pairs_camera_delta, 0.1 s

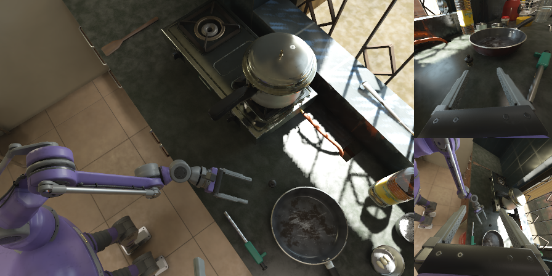R -48 238 489, -11 -53 84, 76 -59 -27, 80. L 133 179 988, 93 30 19, -22 92 -33, 66. Camera 1033, -8 -36 -93

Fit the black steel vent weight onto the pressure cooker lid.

R: position x=+0 y=+0 z=+0 | L: position x=+29 y=-6 z=+2 grip=-5
